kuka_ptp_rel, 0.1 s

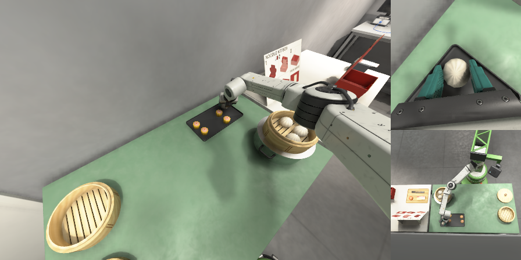R joints 45 73 -100 42 -113 43 36, 1015 -261 32, 47 -24 -85, -45 -89 0, 51. Torso joints 463. Base. Head -24 52. Camera 511 165 577, 56 -25 -79, -41 -91 0

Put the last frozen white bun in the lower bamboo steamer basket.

PTP_REL {A1 2.62, A2 1.53, A3 -0.09, A4 4.31, A5 0.95, A6 1.36, A7 -1.39}
GRIP(50.5)
